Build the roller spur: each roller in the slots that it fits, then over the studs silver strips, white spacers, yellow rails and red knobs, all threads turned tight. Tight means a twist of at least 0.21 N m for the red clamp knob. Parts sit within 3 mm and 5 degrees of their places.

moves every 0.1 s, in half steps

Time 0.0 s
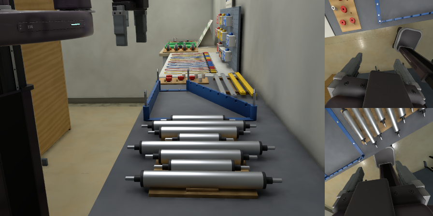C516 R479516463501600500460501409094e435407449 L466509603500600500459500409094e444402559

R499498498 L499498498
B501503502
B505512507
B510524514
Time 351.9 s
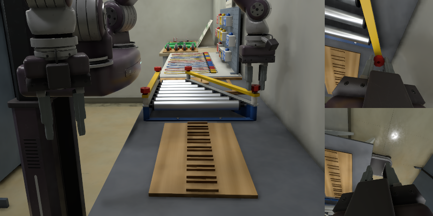C516 R457546375500600499405500468040e454431413 L568555486501600500600499490029e518456509

L499498504500608500500
L500498502500612500500
L500498502500612500500
L500498502500612500500
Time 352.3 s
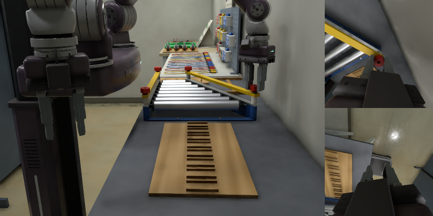C516 R457546375500600499405500468040e454431413 L568555486501600499561499421029e518456509

L500498502500612500500
L501498502500612498500
L501498502500612498500
L501498502500612500500
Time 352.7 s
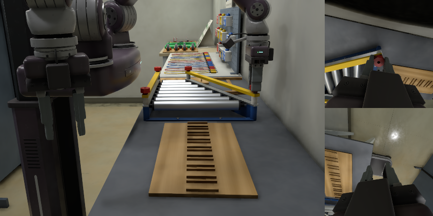C516 R457546375500600499405500468040e454431413 L568555486500600499482500402029e518456509

L500498502500612498500
L500498500500612498500
L500498500500612498500
L500498500500612498500
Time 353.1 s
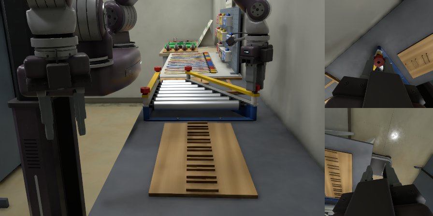C516 R457546375500600499405500468040e454431413 L568555486500600500415500448029e518456509

L500498500500612498500
L500498500500612498500
L500498500500606498500
L500498500500592498500
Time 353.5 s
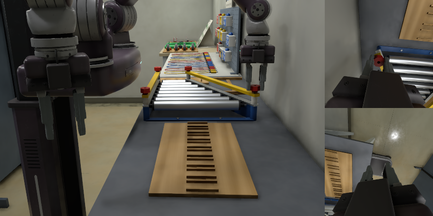C516 R457546375500600499405500468040e454431413 L568555486500600500404500527029e518456509

L498498500500568500500
L498498500500536500500
hold
hold
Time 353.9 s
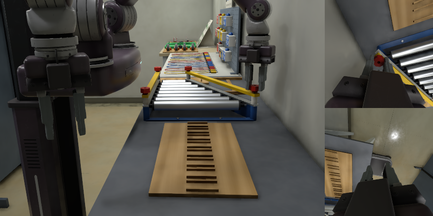C516 R457546375500600499405500468040e454431413 L568555486500600500417500556029e518456509

L498498500498498500510
L498498500498498500508
hold
hold
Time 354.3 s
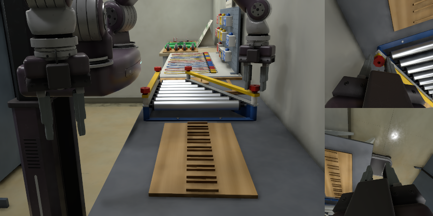C516 R457546374500600499405500468040e454431413 L568555486500600499417501555037e518456509

L499500504500498500500
L499500504500474500500
L498498501500442500500
L498498501500414500500
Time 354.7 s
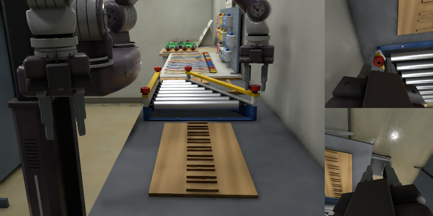C516 R457546375500600499405500468040e454431413 L568555486500600500404501529037e518456509

L498498501500396500500
L500498502500390500500
L500498502500388500500
L498498501500388500500
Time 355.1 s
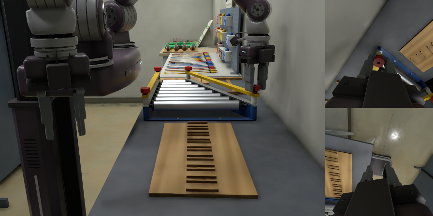C516 R457546375500600499405500468040e454431413 L568555486501600500414501450037e518456509

L498498501500388500500
L497498503500388500500
L499498504500388500500
L500498502498388500500
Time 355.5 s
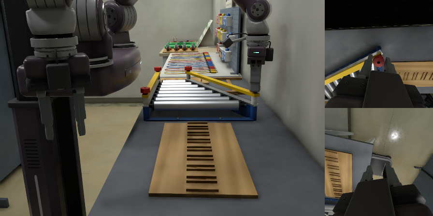C516 R457546375500600499405500468040e454431413 L568555486501600500469500405037e518456508

L500500502498388500500
L498500501500388500500
L498498501500388500500
L498498501500388500500
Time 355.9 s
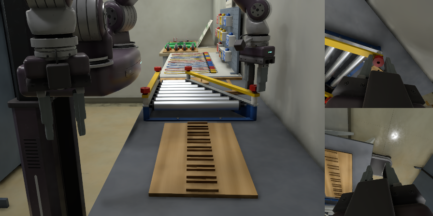C516 R457546375500600499405500468040e454431413 L568555486501600500559500419037e518456508

L500498502498388500500
L500498502498390500500
L497498503500390500500
L497498503500400500500
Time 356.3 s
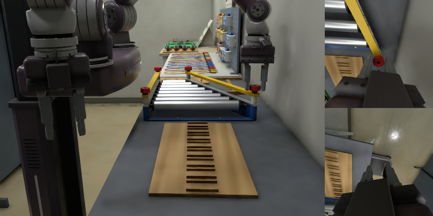C516 R457546375500600499405500468040e454431413 L568555486500600500599500488037e518456509

L500498502500418500500
L500498502500450500500
L500498502500480498500
L498498501
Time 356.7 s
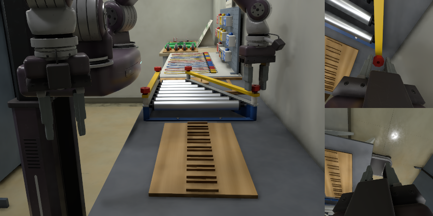C516 R457546375500600499405500468040e454431413 L568555486501600500598499520037e518456509

hold
L498498501500500500463
hold
hold
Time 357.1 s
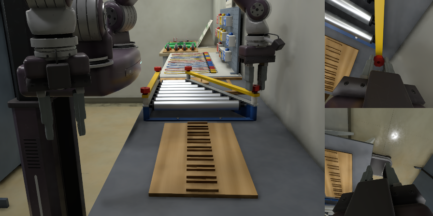C516 R457546375500600499405500468040e454431413 L568555486501600500598499520029e518456508

hold
L500500502500504500500
L500500502500528500500
L500500502500560500500
L500500502500586500500
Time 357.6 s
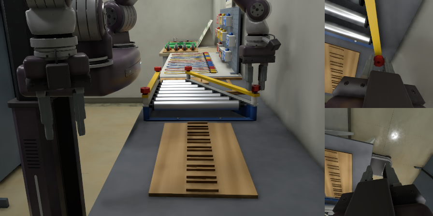C516 R457546375500600499405500468040e454431413 L568555486501600500600499498029e518456508

L500500502500602500500
L500500502500610500500
L500500502500612500500
L500500502500612500500
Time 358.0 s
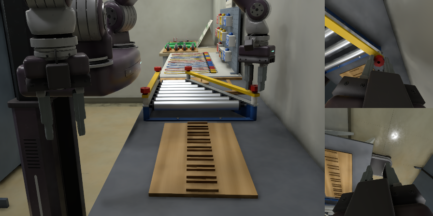C516 R457546375500600499405500468040e454431413 L568555486501600500568499427029e518456509

L500500502500612500500
L500500502500612500500
L500500502500612500500
L500500502500612500500
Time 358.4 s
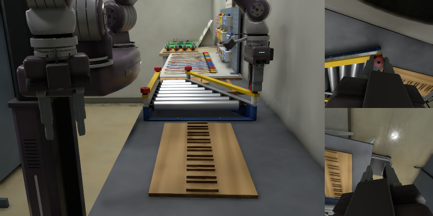C516 R457546375500600499405500468040e454431413 L568555486501600499492500400029e518456509

L500500502500612500500
L500500502500612500500
L500500500500610500500
L500500500500610498500
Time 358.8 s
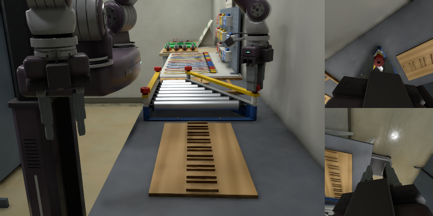C516 R457546375500600499405500468040e454431413 L568555486500600500421500439029e518456509

L500500500500612498500
L500500500500612500500
L500500500500612500500
L500500500500600498500
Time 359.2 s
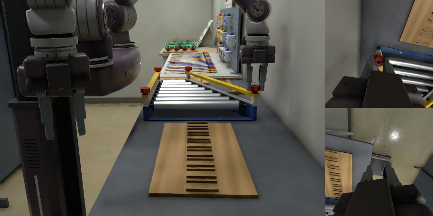C516 R457546375500600499405500468040e454431413 L568555486500600500402500518029e518456509

L500500500500582498500
L498500500500552500500
hold
hold
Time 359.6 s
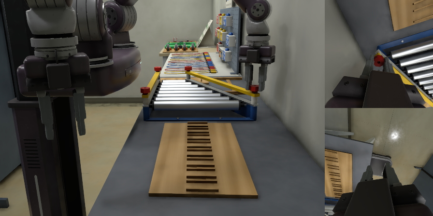C516 R457546375500600499405500468040e454431413 L568556486500600500417500555029e518456509

hold
L498498501500500500500
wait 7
L498498501500500500510
L498498501500500500508
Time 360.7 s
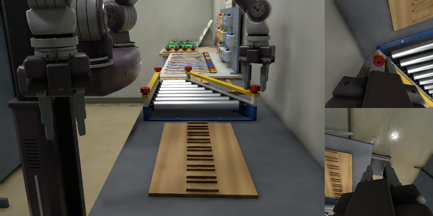C516 R457546375500600499405500468040e454431413 L568555486500600500417500556037e518456509

hold
hold
L500498502500496500500
L500500502500470498500
L500500502499438498500
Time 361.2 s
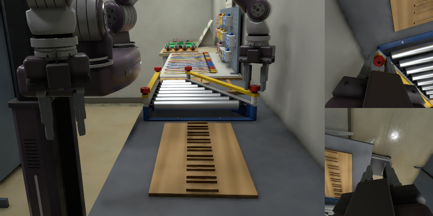C516 R457546375500600499405500468040e454431413 L568556486501600500412500548037e518456508

L498498501498412500500
L498498501500396500500
L500498502500388500500
L500500502500388500500
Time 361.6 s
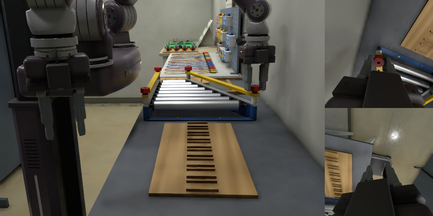C516 R457546375500600499405500468040e454431413 L568556486501600500403501477037e518456508

L498498501500388500500
L498498501498388500500
L497498503498388500500
L499498504500388500500
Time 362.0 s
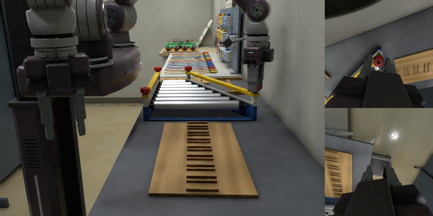C516 R457546375500600499405500468040e454431413 L568556486501600500443501418037e518456509

L500498502500388500500
L498500501498388500500
L498500501498388500500
L500498502498388500500
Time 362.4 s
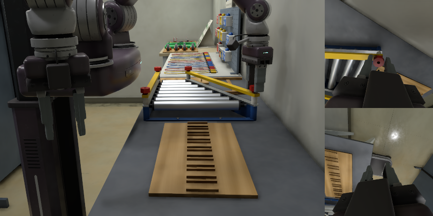C516 R457546375500600499405500468040e454431413 L568556486501600500534500406037e518456509

L500498502500388500500
L498498501500388500500
L498498501498390500500
L498498501498390500500
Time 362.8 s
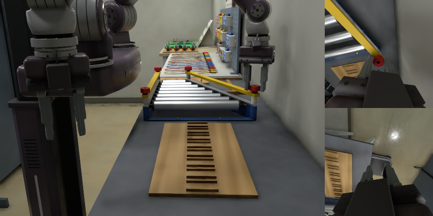C516 R457546375500600499405500468040e454431413 L568556486501600500592499462037e518456509

L499498504500402500500
L500498502500420500500
L500498502500452500500
hold
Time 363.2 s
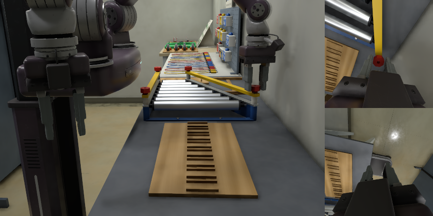C516 R457546375500600499405500468040e454431413 L568556486500600500598500519037e518456509

hold
hold
L498498501498500500463
hold
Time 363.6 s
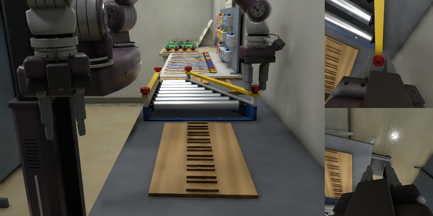C516 R457546375500600499405500468040e454431413 L568556486501600499598500520037e518456509

hold
hold
hold
hold
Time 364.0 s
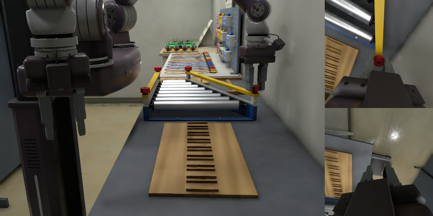C516 R457546375500600499405500468040e454431413 L568556486500600499598500520029e518456509

hold
hold
L500500502500516498500
L500500502500546498500
L500500502500576498500
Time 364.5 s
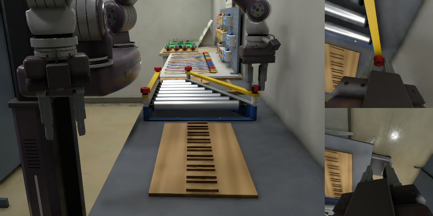C516 R457546375500600499405500468040e454431413 L568556486500600499600500497029e518456509

L500500502500598498500
L500500502500608498500
L500500502500610498500
L500500502500612498500
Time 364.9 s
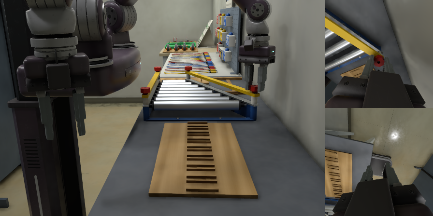C516 R457546375500600499405500468040e454431413 L568556486500600500567500426029e518456509

L500500502500612498500
L500500502500612498500
L500500502500612498500
L500500502500612498500
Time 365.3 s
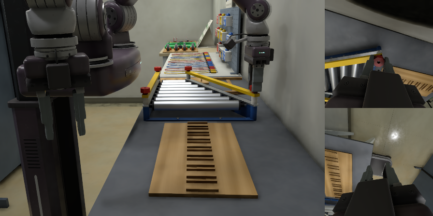C516 R457546375500600499405500468040e454431413 L568556486500600500490500400029e518456509

L500500502500612500500
L500500502500612500500
L500500500498612500500
L500500500500612500500
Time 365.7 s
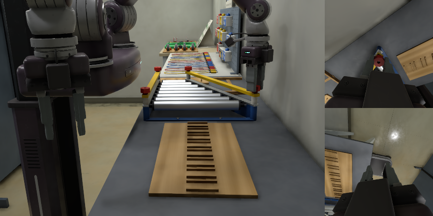C516 R457546375500600499405500468040e454431413 L568556486501600500419501441029e518456509

L500500500500612500500
L500500500500612500500
L500500500500612500500
L500500500500604500500
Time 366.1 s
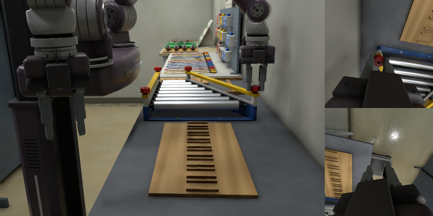C516 R457546375500600499405500468040e454431413 L568556486501600500402501520029e518456509

L500500500500590500500
L498500500500566500500
L498500500500532500500
hold
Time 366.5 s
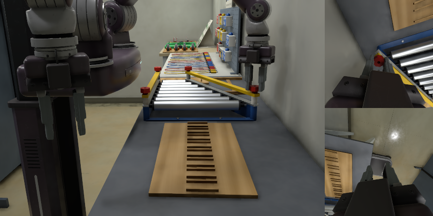C516 R457546375500600499405500468040e454431413 L568556486501600500417501556029e518456509

hold
L498498501500500500500
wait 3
L498498501500500500510
L498498501500500500508
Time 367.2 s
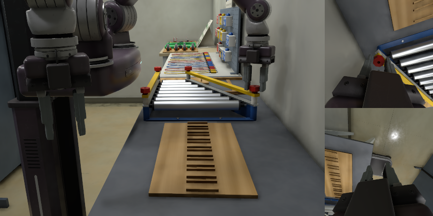C516 R457546375500600499405500468040e454431413 L568556486501600500417501556039e518456509

L498498501500498500500
L500498502500474500500
L500500502500444500500
L500500502498416500500
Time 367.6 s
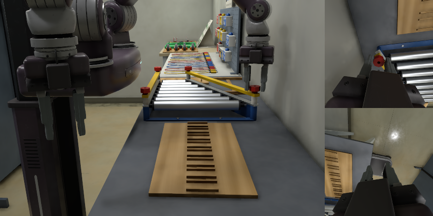C516 R457546375500600499405500468040e454431413 L568556486501600500405501531037e518456508

L498498501498398500500
L498498501500390500500
L498498501500388500500
L500498502500388500500
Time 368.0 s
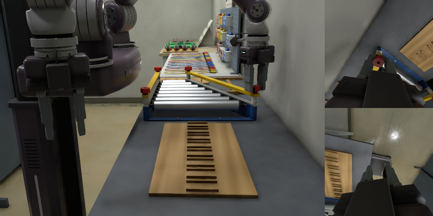C516 R457546375500600499405500468040e454431413 L568556486501600500413501451037e518456508

L500498502500388500500
L500500502500388500500
L498500501498388500500
L498498501498388500500
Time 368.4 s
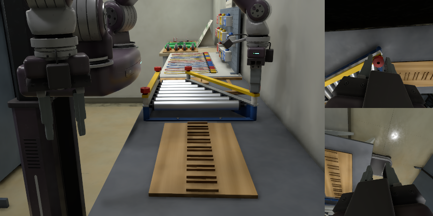C516 R457546375500600499405500468040e454431413 L568556486501600500468500405037e518456508

L497496503500388500500
L499498504500388500500
L500500502498388500500
L500498502498388500500
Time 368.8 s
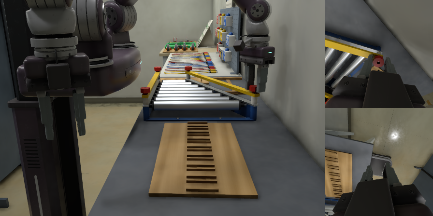C516 R457546375500600499405500468040e454431413 L568556486501600500558499418037e518456509

L498498501500390500500
L498498501500390500500
L498498501500388500500
L500498502498398500500
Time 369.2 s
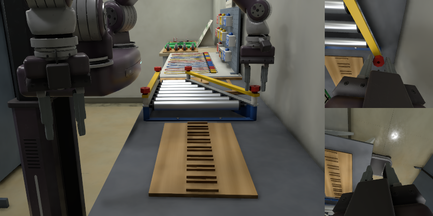C516 R457546375500600499405500468040e454431413 L568556486500600500599500487037e518456508

L500498502499416498500
L498498501500446500500
L498498501500478500500
hold
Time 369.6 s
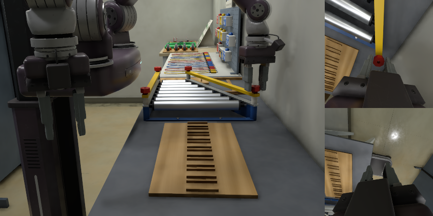C516 R457546375500600499405500468040e454431413 L568556486501600500598499520037e518456509

L499500504500500500500
L497498503500500500463
L498498501
hold
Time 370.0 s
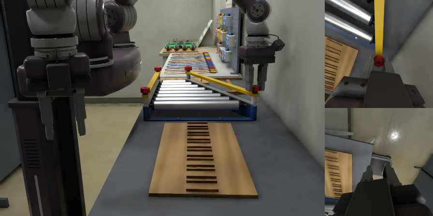C516 R457546375500600499405500468040e454431413 L568556486501600500598499520029e518456509

hold
L500498502500502500500
L500498502500524500500
L500498502500556500500
L500498502500584500500
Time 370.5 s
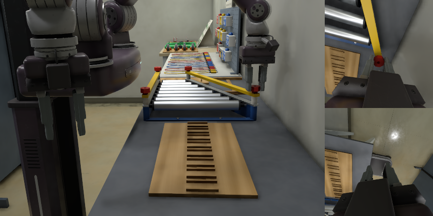C516 R457546375500600499405500468040e454431413 L568556486501600500600499492029e518456509

L500498502500602500500
L500498502500610500500
L500498502500612500500
L500498502500612500500
